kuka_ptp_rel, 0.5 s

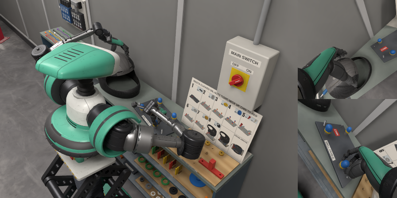R joints 78 38 -95 120 33 -67 68, 432 -4 60, 1 -2 -100, 90 43 0, 13, tips 10 30 123, 33 62 125, 1 53 123, -10 43 56, -22 42 51. L joints 93 91 -65 115 89 -73 15, 465 378 311, -1 1 -100, -99 16 1, 96, tips 15 12 123, 21 -106 124, 4 -106 125, -13 -107 122, -28 -104 102. Torso joints 234. Base. Camera -300 -809 1095, 50 60 -62, 76 -65 0

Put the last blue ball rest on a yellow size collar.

R: PTP_REL {A1 0.00, A2 0.13, A3 0.01, A4 0.04, A5 0.02, A6 0.10, A7 -0.04}
R: GRIP(40.2)
R: SET_thumb({thumb_x 4.7, thumb_y -10.6, thumb_z 1.0})
R: SET_index({index_x -6.2, index_y 10.3, index_z -0.2})
R: SET_middle({middle_x 5.5, middle_y 22.7, middle_z 2.3})
R: SET_ring({ring_x 0.4, ring_y -2.3, ring_z 8.2})
R: SET_little({little_x -0.4, little_y -2.1, little_z 4.7})
L: PTP_REL {A1 0.03, A2 -0.12, A3 0.04, A4 0.04, A5 -0.09, A6 -0.11, A7 0.13}
